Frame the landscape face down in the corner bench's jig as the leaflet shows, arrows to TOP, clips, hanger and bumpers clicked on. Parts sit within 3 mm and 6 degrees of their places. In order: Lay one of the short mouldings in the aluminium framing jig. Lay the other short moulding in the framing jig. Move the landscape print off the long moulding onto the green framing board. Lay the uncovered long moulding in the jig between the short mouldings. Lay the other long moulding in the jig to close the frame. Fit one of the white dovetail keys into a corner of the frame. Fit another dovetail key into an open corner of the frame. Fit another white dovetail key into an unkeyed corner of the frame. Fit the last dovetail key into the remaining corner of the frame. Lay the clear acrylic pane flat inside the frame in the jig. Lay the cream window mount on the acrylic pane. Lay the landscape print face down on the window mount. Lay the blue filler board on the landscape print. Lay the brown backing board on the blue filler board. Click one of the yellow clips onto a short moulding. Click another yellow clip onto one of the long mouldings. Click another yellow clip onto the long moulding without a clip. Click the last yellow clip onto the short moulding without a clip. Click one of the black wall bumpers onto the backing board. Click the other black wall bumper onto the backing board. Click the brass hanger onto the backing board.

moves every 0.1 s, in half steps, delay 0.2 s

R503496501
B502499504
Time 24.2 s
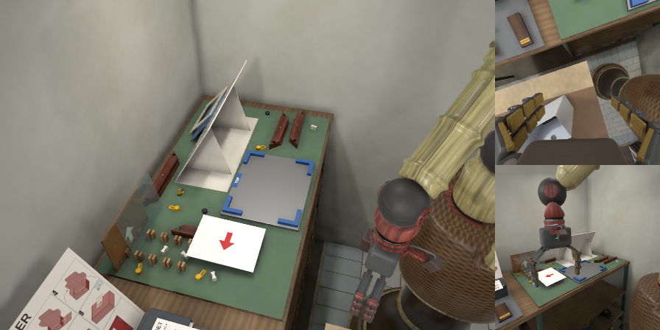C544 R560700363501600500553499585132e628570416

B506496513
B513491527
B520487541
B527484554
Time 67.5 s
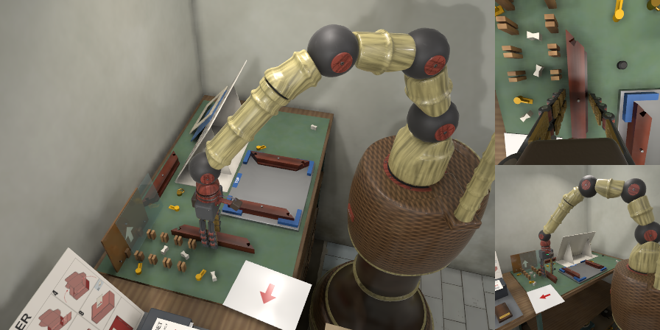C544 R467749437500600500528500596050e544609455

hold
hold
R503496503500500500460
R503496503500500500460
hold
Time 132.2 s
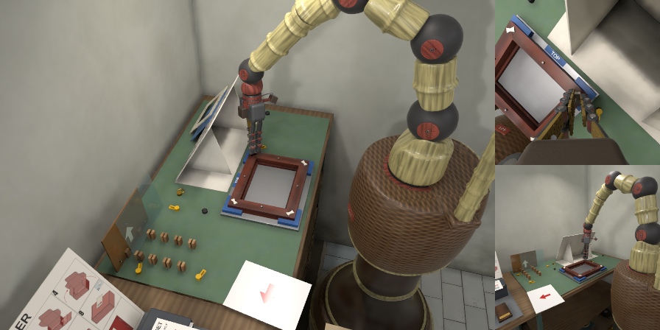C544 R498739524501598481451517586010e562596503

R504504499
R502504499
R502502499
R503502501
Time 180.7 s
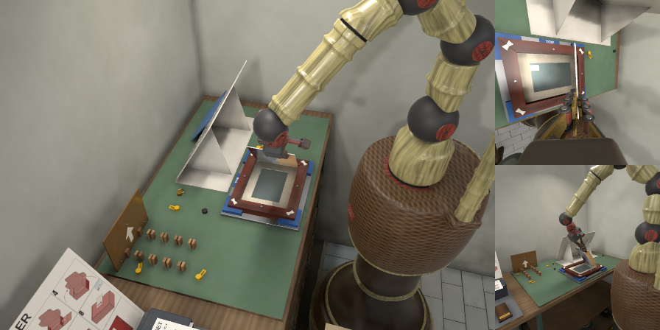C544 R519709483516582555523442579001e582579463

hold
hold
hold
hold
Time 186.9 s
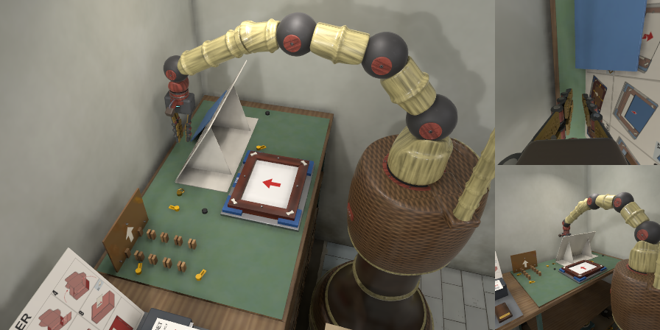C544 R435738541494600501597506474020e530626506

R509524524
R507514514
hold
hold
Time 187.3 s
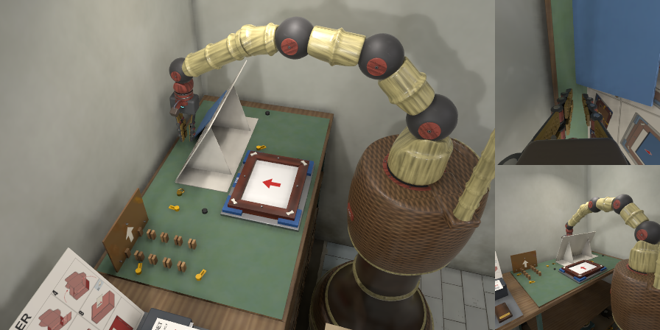C544 R437745548494600502596506473020e529630510

hold
hold
R501496497
R502496495
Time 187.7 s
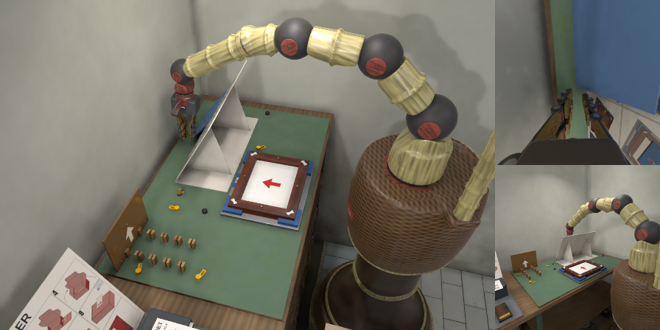C544 R437745548494600502596507473020e530630510

R502494493
hold
hold
hold
hold
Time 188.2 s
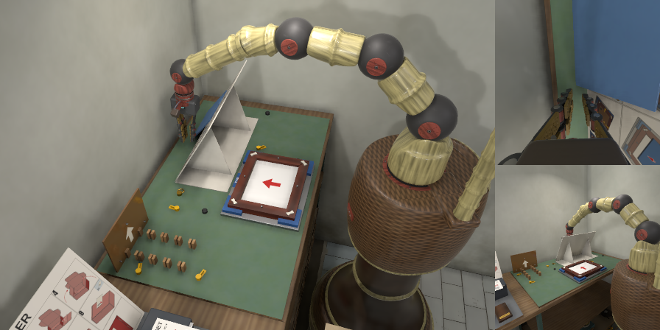C544 R437745547494600502596507473020e529629509

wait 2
R508506505
R512516510
R514516514
R511504513
R510496516
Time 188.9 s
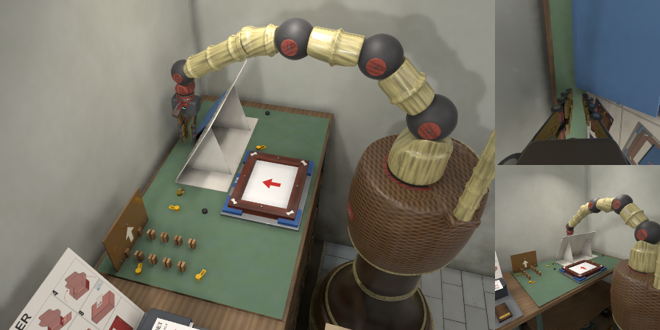C544 R438747549494600502596507473020e530631511

R511496519
R511496524
R510498526
R510496526
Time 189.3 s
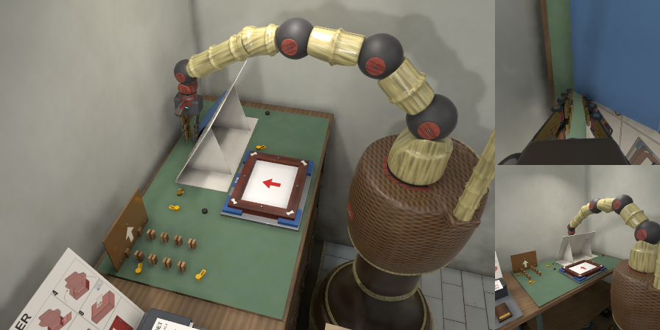C544 R439747553494600502596507473020e530631513

R509496524
R509494524
R510494526
R510494526501500502500
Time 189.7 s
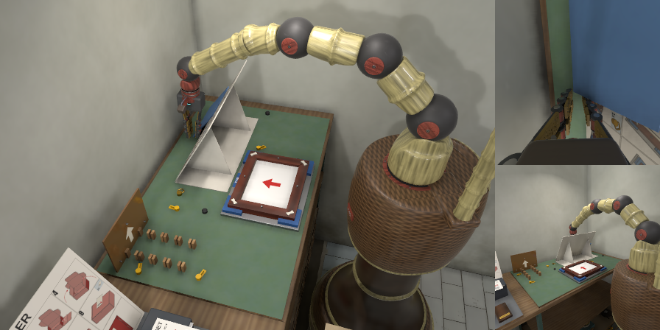C544 R441748558494600502596506473020e531632515

R510496522
hold
R505496502
hold
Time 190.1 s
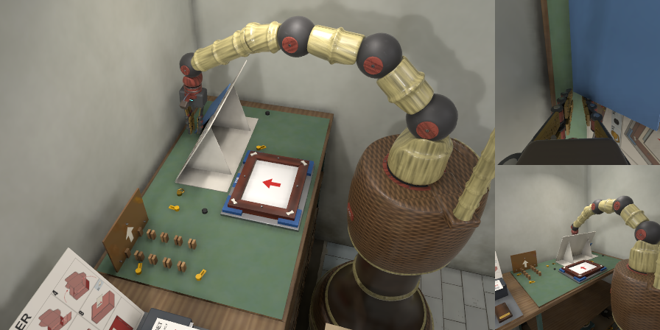C544 R442747563493600502596507473020e532632518

hold
R502478493
R500456489e499498492
R500426489
R504410494
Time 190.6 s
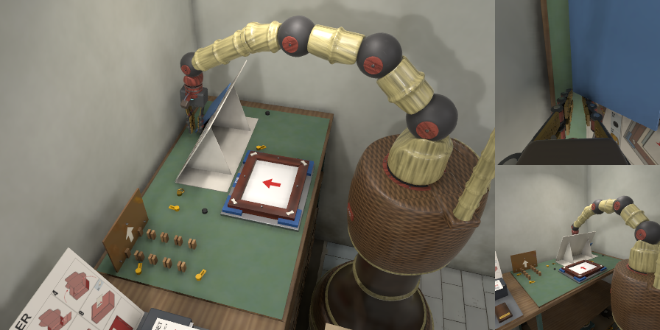C544 R442746563493600502596507473020e533630517

R505388502
R512382510
R520382520499500498500
R529388534
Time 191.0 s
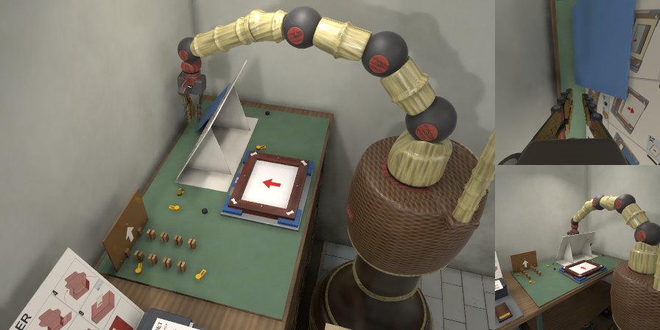C544 R442728563493600502596508473020e537621515

R545412554
R559440574499500498500
R571470589499500496500
R573486595
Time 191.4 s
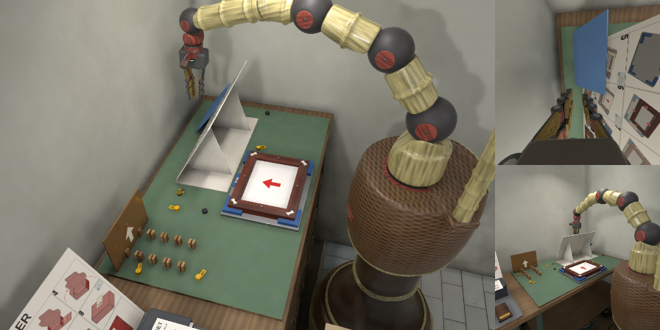C544 R449708571493600502596507473020e543613519

R575496594499500496500
R573498590
R566512580501500497500
R554528566
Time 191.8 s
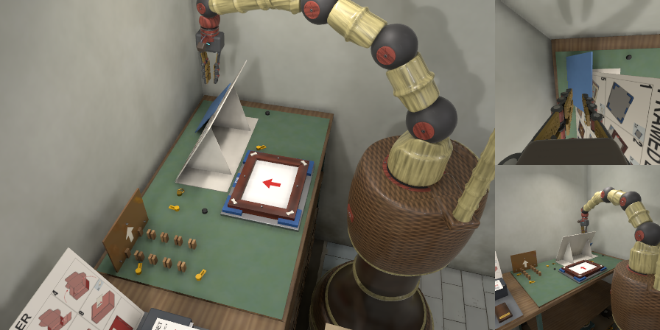C544 R463706590495600500596505473020e549613528

R535546538
R516552515
R504546501
R501534497
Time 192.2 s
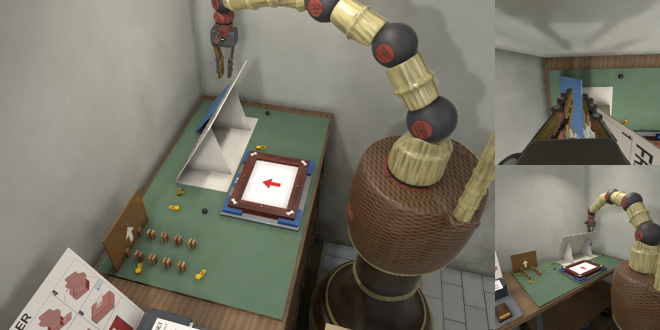C544 R472713602496600500596504473020e551617534

R503518497
hold
hold
hold
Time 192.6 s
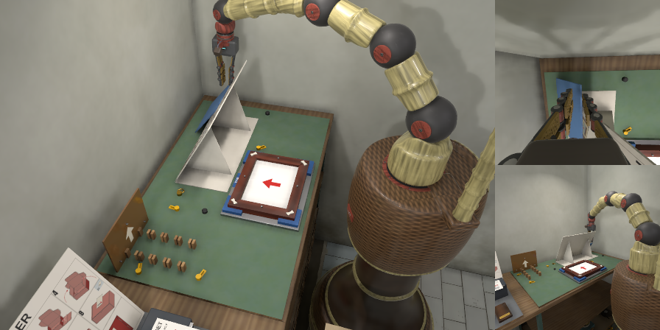C544 R472720602496600501596504473020e550618534

hold
hold
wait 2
R509508495
R514518491
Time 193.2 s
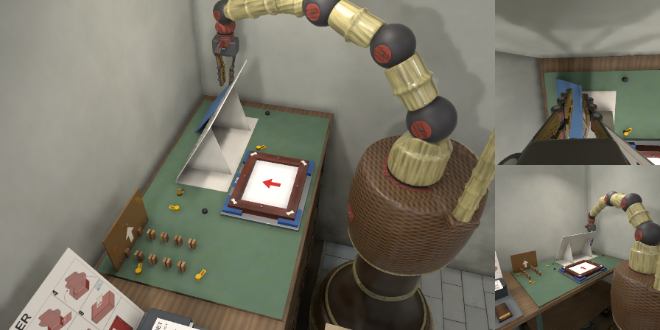C544 R472720602496600501596504473020e550618534

R510524492
R499516498500500500500
R494514500
R494512500
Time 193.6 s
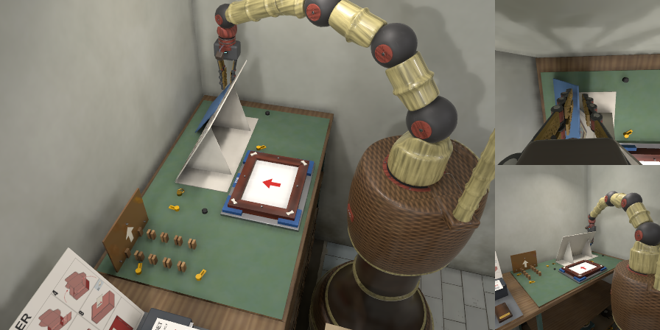C544 R473724602496600501596504473020e550619534

R496504499
hold
R503494497
R503496497500500500480
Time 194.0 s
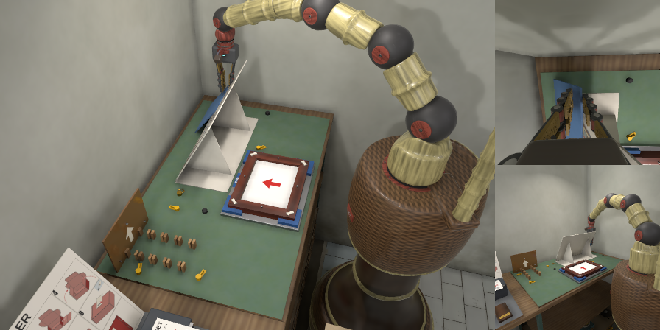C544 R472726602496600501596504473020e549621535

hold
hold
hold
hold
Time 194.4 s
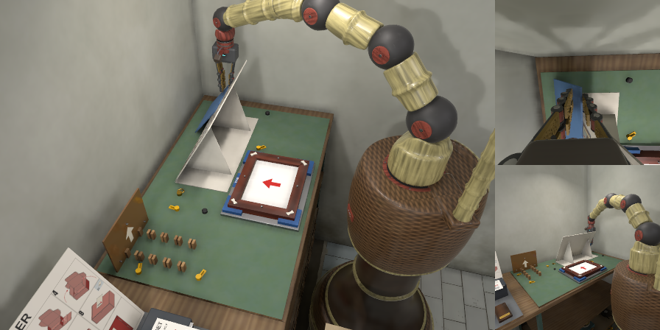C544 R472726602497600501596504473020e549622535

hold
R503498497
hold
hold
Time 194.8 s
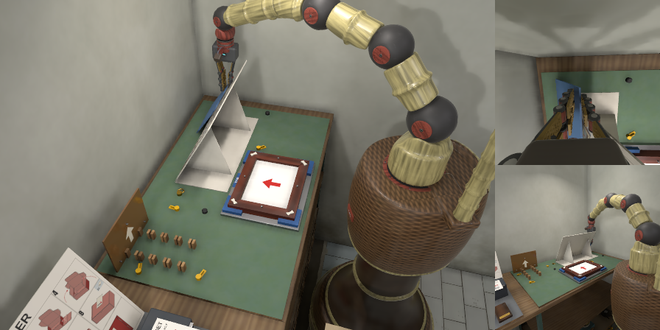C544 R472725602496600501596504473013e549621535

hold
hold
hold
hold
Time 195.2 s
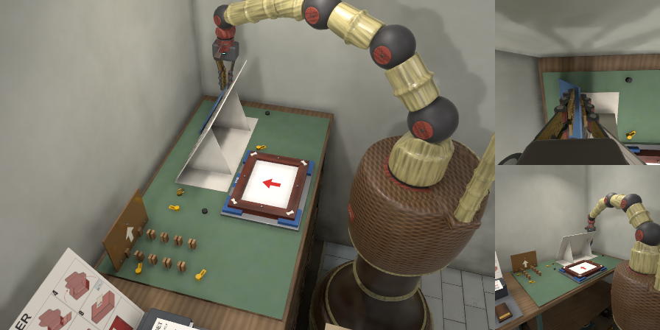C544 R471724602495600501596505473011e549621535

R497506497503500509500
R489498500506500521500
R482490502507500530500
R475482503507500530500
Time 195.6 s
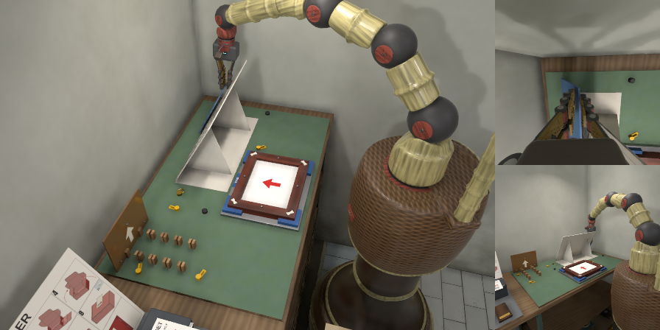C544 R470723603487599504595514474009e552617533

R480466503507500525500
R491458499504500518500
R501446497504500511500
R511456494
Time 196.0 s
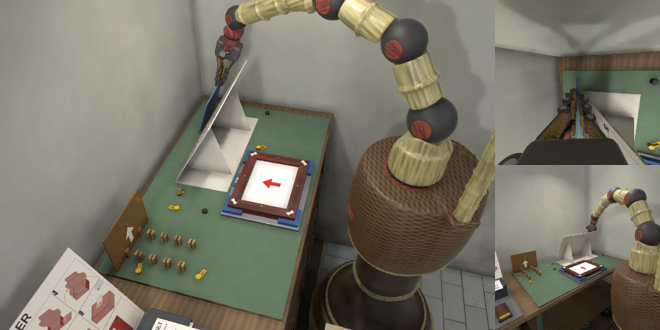C544 R465718604469595508591532475003e558611531

R511474494
hold
hold
hold
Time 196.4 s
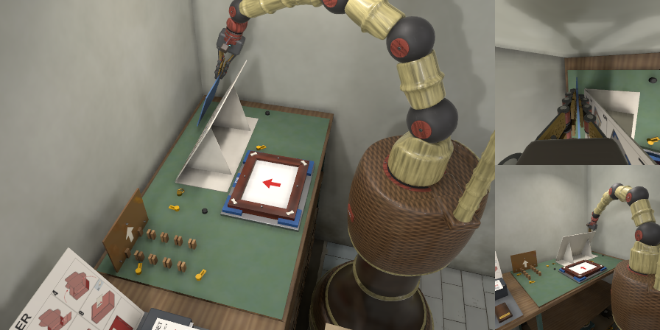C544 R467713603468594509591534475003e560608529

hold
hold
hold
R504494499
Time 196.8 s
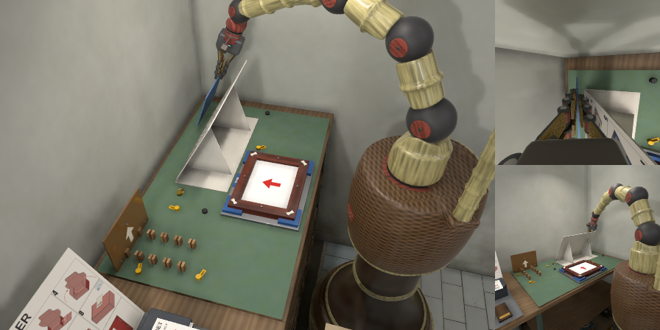C544 R466713603468594509591534475003e560607529

R504494499
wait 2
R503496497
hold
R505484492
R511462483
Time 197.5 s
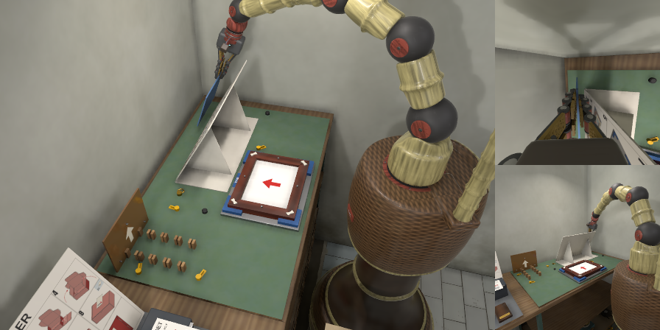C544 R467713603468594509591534475003e560607529

R517432470501500502500
R524406459
R525388452498500501500
R526382450498500501500
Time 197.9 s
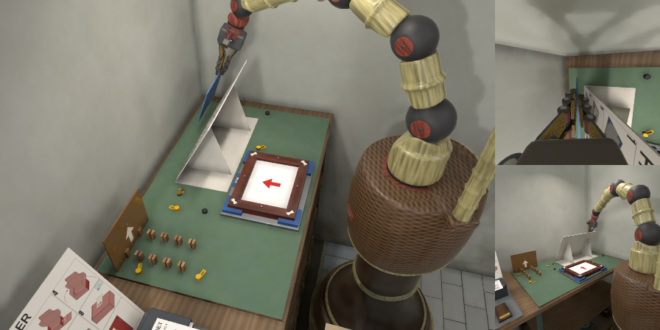C544 R469702599467594510590535475003e565599524

R526382450
R528382449
R528380449
R529382447498498501500
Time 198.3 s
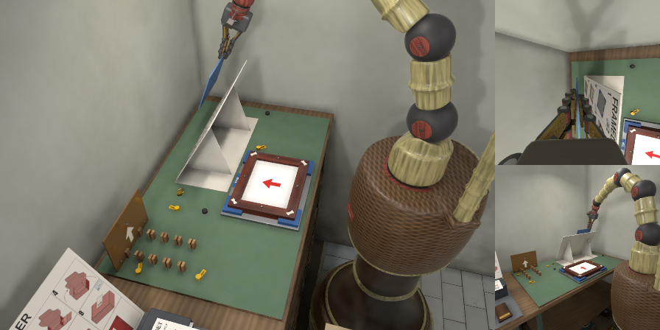C544 R474679589466593510590536475003e574587514

R532384442
R537394431498500501500
R543408418498500501500
R549426406
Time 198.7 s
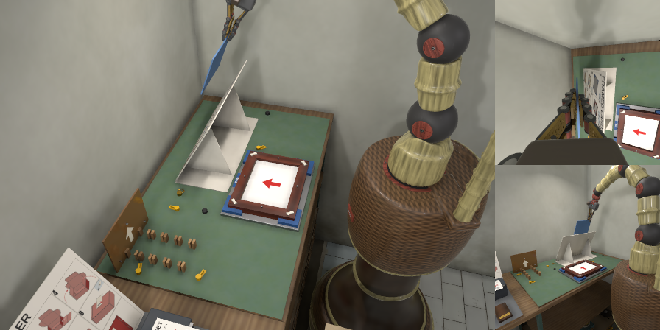C544 R480657578465593509590536475003e584577503

R555448395496500501500
R559470389496500501500
R561496386496500501500
R561516386498498501500
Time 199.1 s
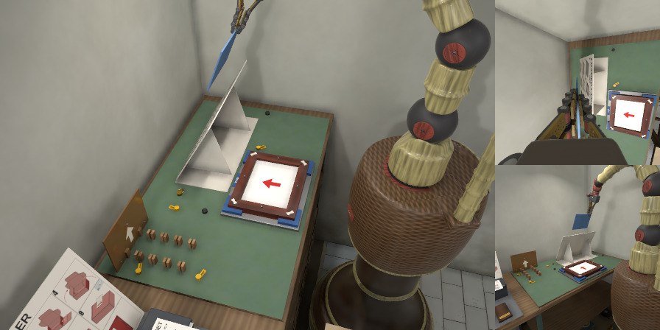C544 R490646558463593509589538475003e599570488

R556540392498498501500
R551558400
R545580413496500501500
R540594428
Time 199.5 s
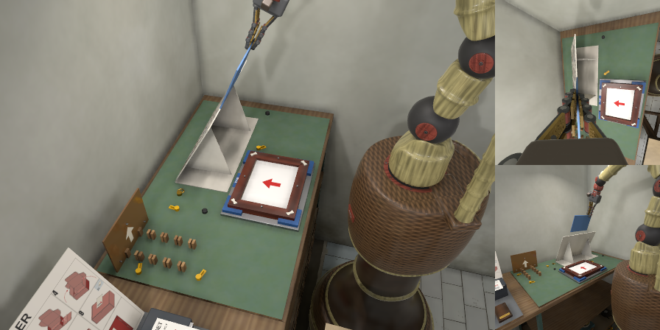C544 R501652536462592509589539475003e614568476

R535606438
R531610444498498501500
R529610447
R531610446499500503500
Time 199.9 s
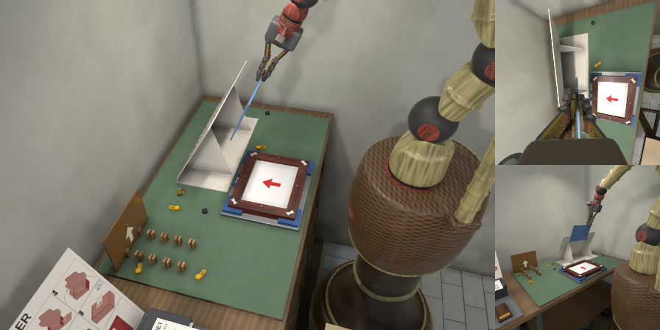C544 R508673523461592508588539475003e620570472

R532608448
R530606449
R525594457
R518578468498498501500
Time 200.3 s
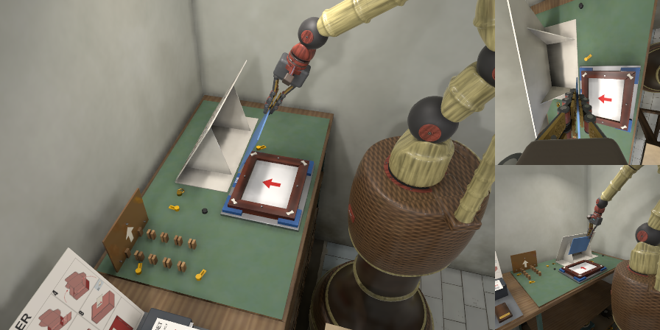C544 R513696512460591508588540475003e619573472

R512558481
R508540493
R504524501
R503508501
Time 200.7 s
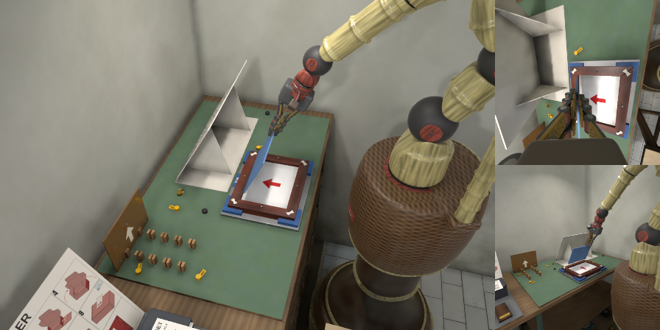C544 R516709508460591507588540475003e615575474

R503500501
hold
hold
hold
hold
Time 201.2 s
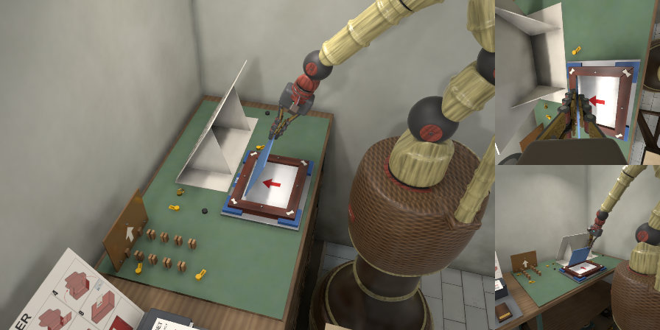C544 R516711508460591507588540475003e614576474

R499498503
R499500504
hold
hold
hold
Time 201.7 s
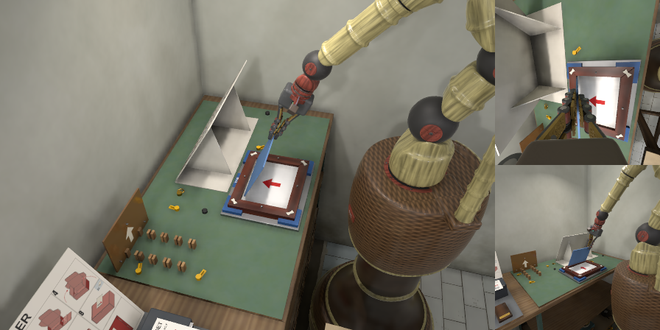C544 R515711508460592507588540475003e613576475

hold
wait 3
R499496498500502500500
R499496496
R501510496
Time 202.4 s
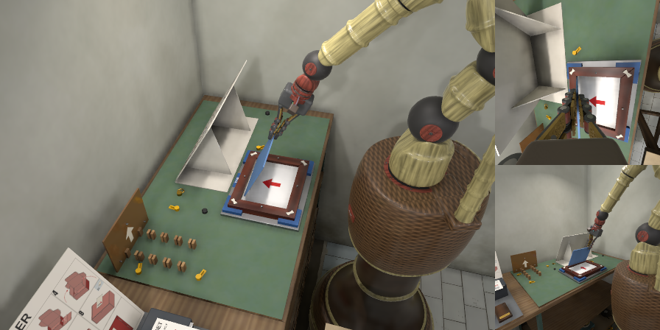C544 R515711508460591507588540475003e613576475

R502524499
R503524503
R501508508
R503498509
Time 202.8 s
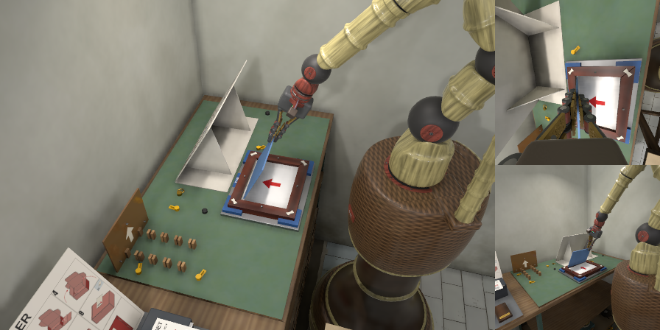C544 R515715508460592507588540474003e611577476

R503496509
R501498504502502499500
R499500496506504498500
R495502493508504497500
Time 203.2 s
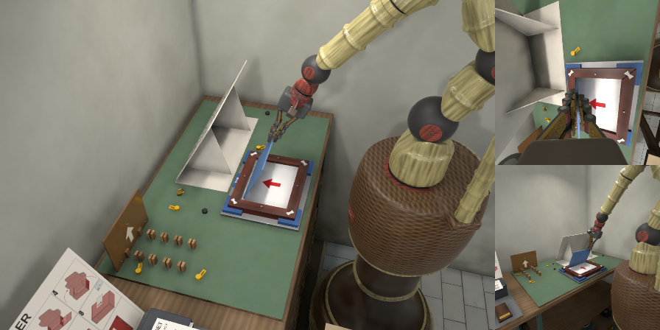C544 R515715509460592507588540474003e611577476

R493502494506502500500
R494502496
R496502495500500500524
R499500496500500500500
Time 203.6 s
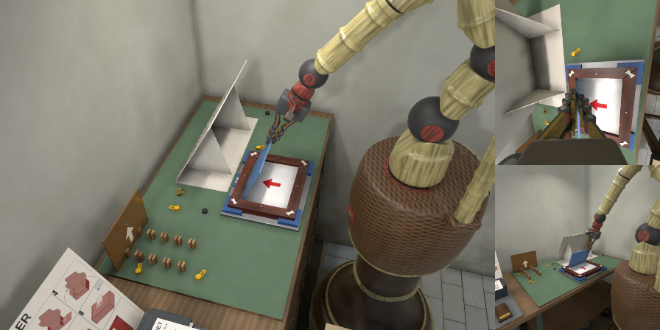C544 R513716508461592512588540474003e608575476

hold
hold
hold
hold
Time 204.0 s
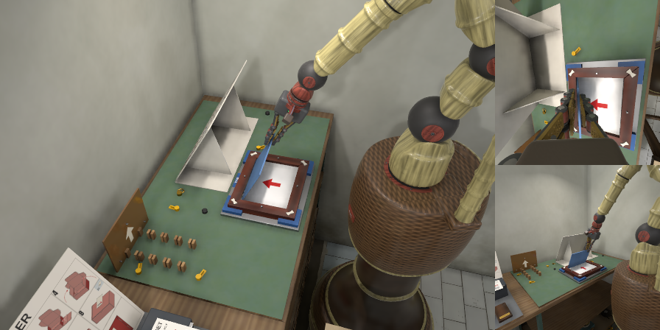C544 R513716507462592512588540474017e607576477

hold
hold
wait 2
R519508495
R539520490
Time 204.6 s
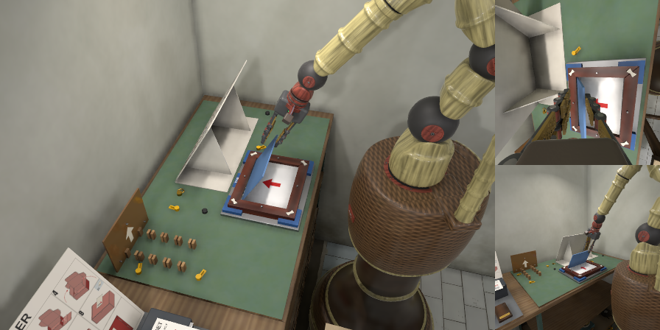C544 R513716507461592512588540474030e607576477

R558536485
R562544484
R558556485
R549564488
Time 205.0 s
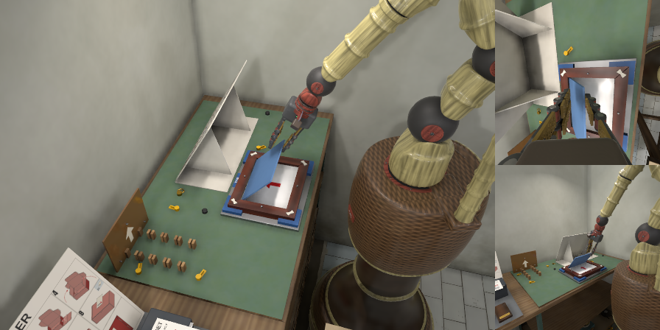C544 R522723504461591512588540474030e610577476

R535566491
R524560496
R516542496
R516526496
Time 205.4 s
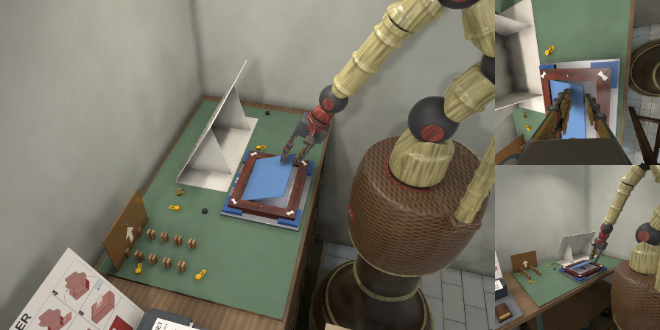C544 R530736502461592512588540474030e610585475

R518510496
R520498497e515500495
R522480496e523488492
R522466496
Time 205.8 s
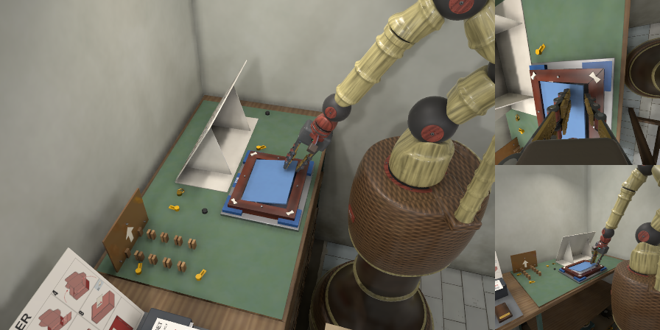C544 R533739501461591512588540474030e613589475

R520462497
R516466498
R508478499e508484497
Re500494500
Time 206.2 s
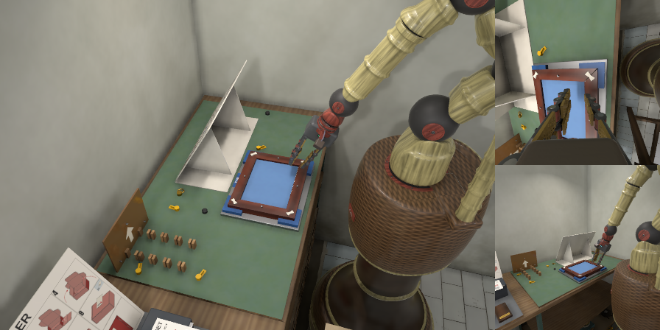C544 R536733500461591512588541474030e619584473

Re496500501
Re498500501
hold
R492494495500498500489e491496503
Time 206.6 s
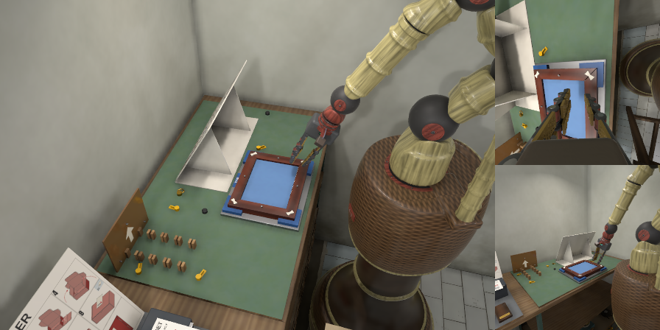C544 R536732500462592512588540474030e619583473

R471488485497496497500
R445480471494492496500
R421474459492488495500
R404468448492486495500
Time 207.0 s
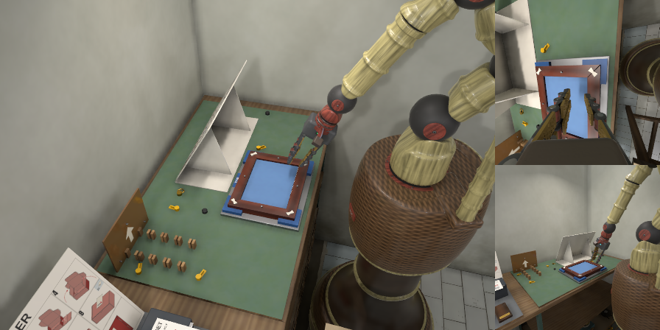C544 R531730497463592509589538476025e614581474

R396464442491484493500
R393462441489486493500
R392462444489488493500
R393464445491490493500
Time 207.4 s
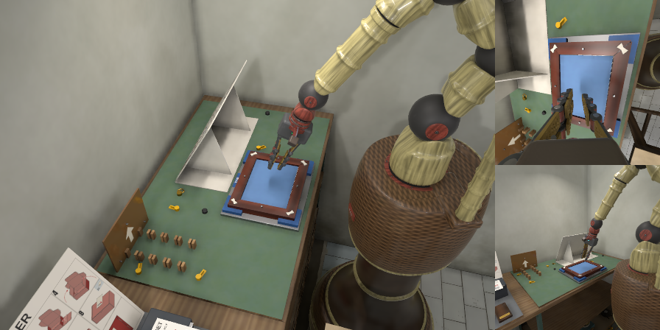C544 R511725487468595501593532483019e601580475

R391466446491492493500
R390466449491494493500
R389468451493496492500
R389468453493496492500
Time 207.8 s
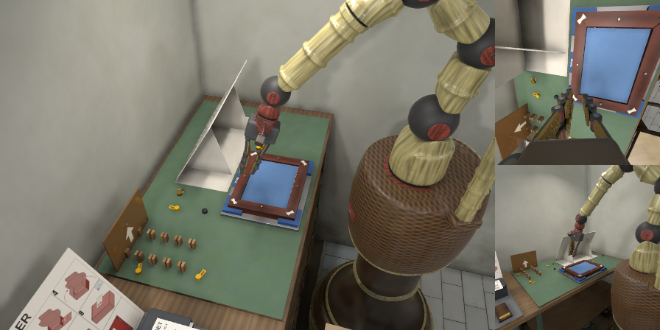C544 R489719476474596494596525486019e585582475

R389470453493498494500
R389470453495500493500
R388472456497500492500
R387474458497502491500
